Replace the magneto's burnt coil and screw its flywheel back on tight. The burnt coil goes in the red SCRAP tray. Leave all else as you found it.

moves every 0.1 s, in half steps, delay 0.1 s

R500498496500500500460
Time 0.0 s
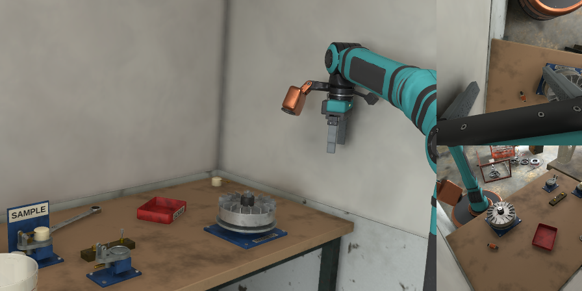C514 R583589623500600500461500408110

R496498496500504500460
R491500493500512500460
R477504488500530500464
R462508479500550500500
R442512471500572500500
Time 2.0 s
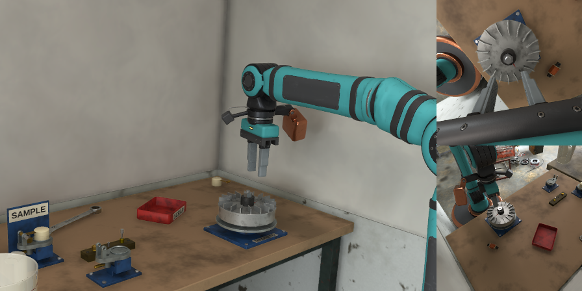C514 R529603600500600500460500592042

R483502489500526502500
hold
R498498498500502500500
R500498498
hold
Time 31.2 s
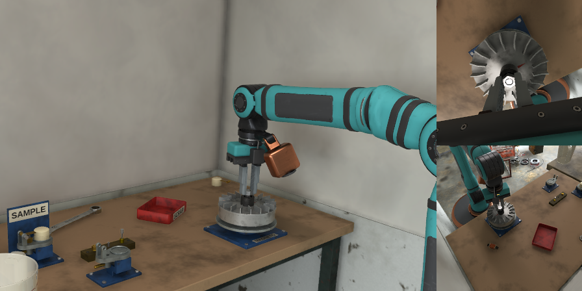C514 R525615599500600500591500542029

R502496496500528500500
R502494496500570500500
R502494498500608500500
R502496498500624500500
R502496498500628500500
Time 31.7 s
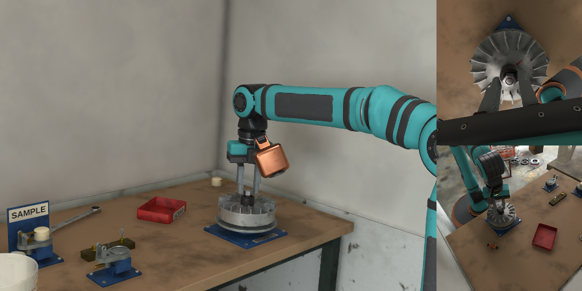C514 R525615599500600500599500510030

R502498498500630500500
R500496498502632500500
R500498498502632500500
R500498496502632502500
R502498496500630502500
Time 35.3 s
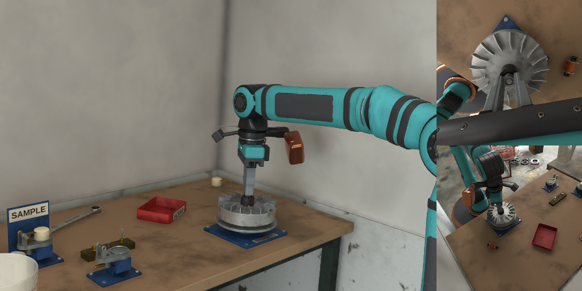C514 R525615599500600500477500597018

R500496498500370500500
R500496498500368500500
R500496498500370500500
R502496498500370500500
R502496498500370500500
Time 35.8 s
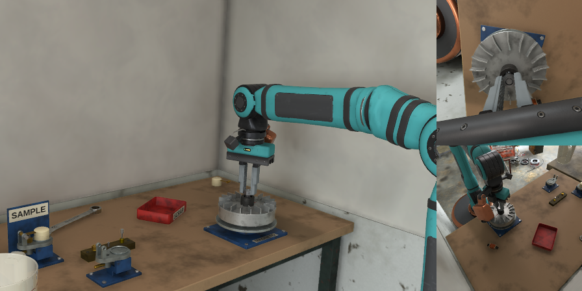C514 R525615599500600500405500532018

R500496498500368500500
R500496498500368500500
R500496498500370500500
R500496498500370500500
R500496498500370500500
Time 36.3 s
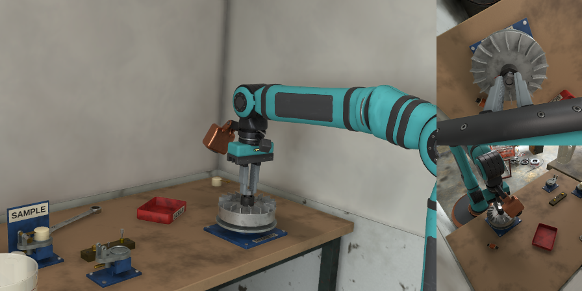C514 R525615599500600500422500437018

R500496498500368500500
R500496498500368500500
R500496498500370500500
R500494498500370500500
R500494498500370500500
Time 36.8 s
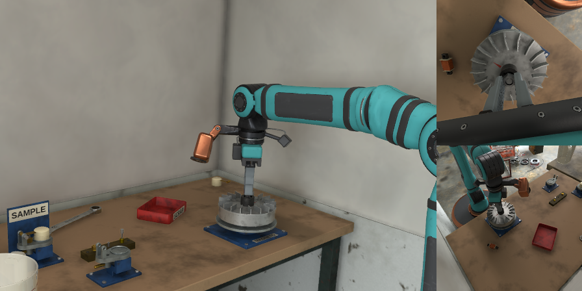C514 R525615599500600500511500401018

R500494498500368500500
R500494498500370500500
R500494498500370500500
R500494498500370500500
R500494498500368500500
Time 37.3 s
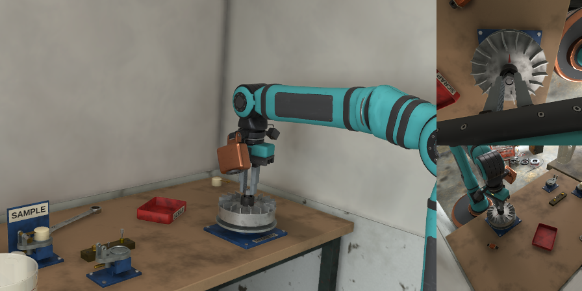C514 R525615599500600500590500456018

R500494498500368500500
R500494498500394500500
R500494498500436500500
hold
hold
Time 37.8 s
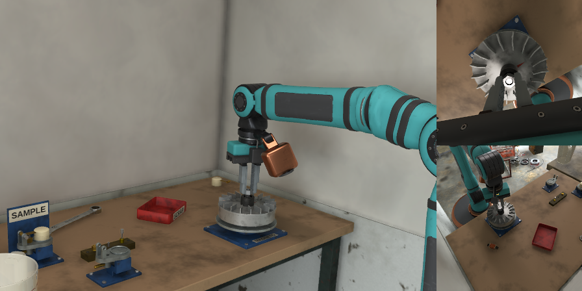C514 R525615599500600500592500540018

hold
R500498498500500500500
hold
hold
hold
R500498498500500500500
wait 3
R500498498500500500511
hold
hold
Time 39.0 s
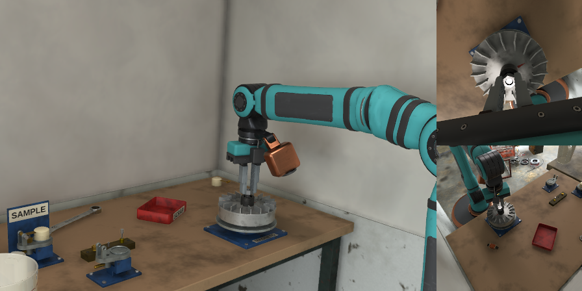C514 R525615599500600500590500543018

hold
hold
R502496496500526500500
R502496496500564500500
R502496498500598500500
R502496498500612500500
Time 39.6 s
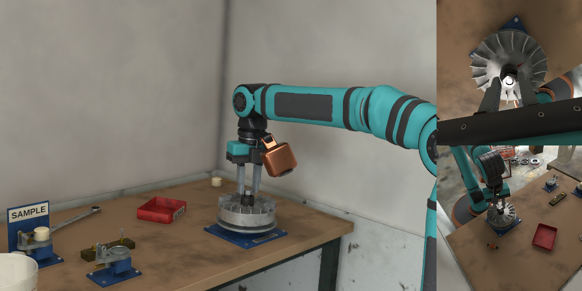C514 R525615599500600500595500530029

R502498498500614500500
R500498498500612500500
R500500498500588502500
R500498498502552502500
hold
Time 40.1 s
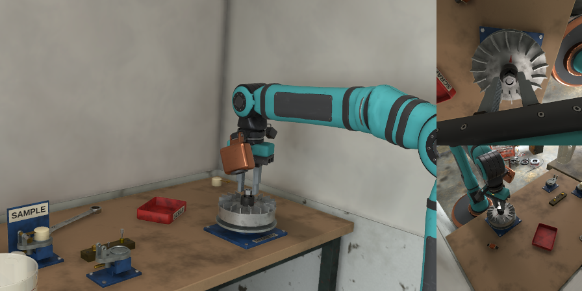C514 R525615599501600500586499449029

hold
hold
R500498498500498500471
hold
hold
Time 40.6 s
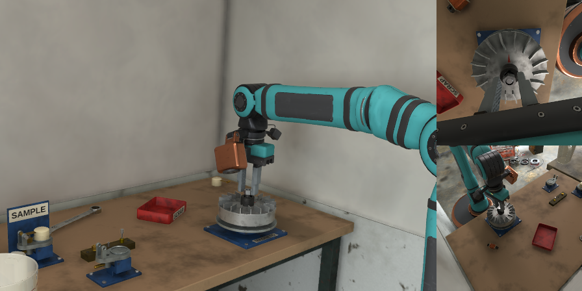C514 R525615599500600500582500442020

R500498498500500500500
hold
R500498498500476500500
R500496498500438500500
R500496498500404500500
R502496498500390500500
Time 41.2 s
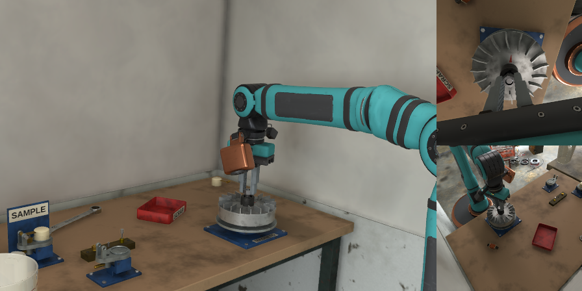C514 R525615599500600500592500461019

R502496498500386500500
R502496498500388500500
R500496498500412498500
R500496498500450498500
hold
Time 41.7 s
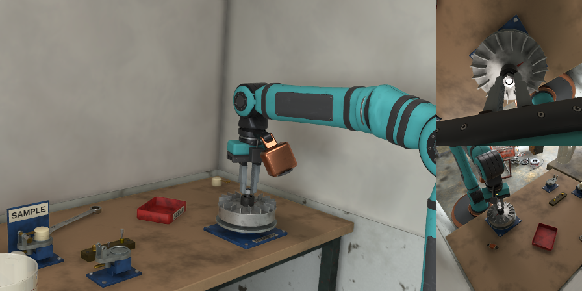C514 R525615599500600500592500539019

hold
hold
R502492498
R500486498
R500478502500502502500
R495474508500508502500
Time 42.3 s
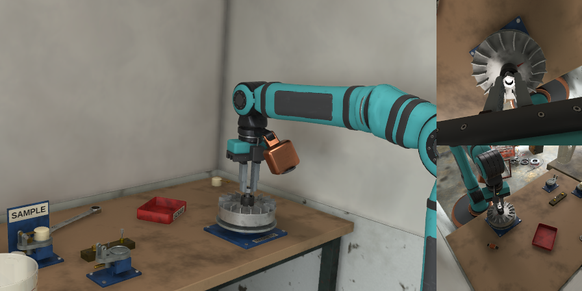C514 R525613599500600500591500542019

R486478525500522500500
R472486546500538500500
R456502573500558500500
R444518594502574500500
R437528607502584500500
